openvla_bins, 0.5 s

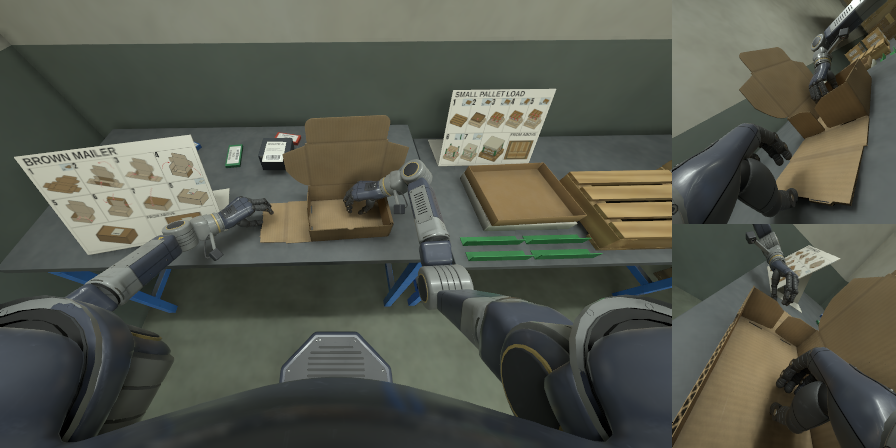R 68 -48 775, -20 50 84, -96 -26 -7, 21, tips 15 29 125, 21 64 126, 4 65 125, -13 66 121, -28 68 109. L -235 -26 741, 46 9 88, -61 76 24, 37, tips 10 -19 124, 23 -70 126, 6 -70 125, -10 -40 66, -22 -39 60. Base. Head 0 57. Camera 647, 0 -54 -84

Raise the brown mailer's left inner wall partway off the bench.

128 128 128 128 128 128 83 128 128 128 128 128 128 128 128 128 128 128 128 128 128 128 153 108 105 89 90 153 61 132 124 128 128 128 128 128 128 128 128 128 128 128 128 128 128 128 128 128 128
